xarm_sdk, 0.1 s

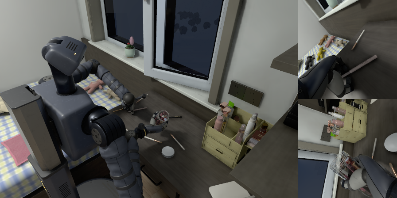R 463 -165 155, 90 37 25, 44 -81 -39, 35, tips 15 22 125, 20 81 127, 4 63 125, -12 77 122, -28 83 109. L 502 130 -5, 9 -5 -99, -48 -88 0, 11, tips 18 -28 106, 17 -65 107, 7 -44 74, -10 -40 66, -21 -39 60. Base. Camera -226 -704 880, 60 55 -57, 68 -74 0
right.set_servo_cartesian([463.3, -165.4, 154.7, -57.9, -62.4, -96.9])
right.set_gripper_position(312)
right.move_thumb(14.9, 21.9, 125.1)
right.move_index(20.3, 80.9, 127.2)
right.move_middle(3.9, 63.4, 125.4)
right.move_ring(-12.4, 77.3, 121.5)
right.move_little(-27.7, 82.8, 109.0)
left.set_servo_cartesian([501.6, 130.4, -4.9, 179.9, -6.1, -28.9])
left.set_gripper_position(101)
left.move_thumb(17.6, -28.0, 105.9)
left.move_index(17.5, -65.3, 107.3)
left.move_middle(6.6, -43.5, 74.0)
left.move_ring(-9.7, -40.4, 66.4)
left.move_little(-21.0, -38.7, 59.7)
base.move(0.0, 0.0, 0.0)

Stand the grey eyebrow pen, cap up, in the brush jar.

right.set_servo_cartesian([463.6, -165.4, 154.7, -58.1, -62.4, -96.7])
right.set_gripper_position(178)
right.move_thumb(14.8, 53.4, 117.3)
right.move_index(21.1, 70.8, 127.3)
right.move_middle(4.5, 52.9, 121.4)
right.move_ring(-12.4, 74.8, 121.0)
right.move_little(-26.6, 75.7, 110.0)
left.set_servo_cartesian([501.6, 130.4, -5.5, 179.9, -6.1, -29.0])
left.set_gripper_position(41)
left.move_thumb(17.6, -32.4, 106.0)
left.move_index(17.5, -61.3, 107.3)
left.move_middle(6.6, -43.5, 73.7)
left.move_ring(-9.8, -40.5, 66.4)
left.move_little(-20.7, -38.6, 59.7)
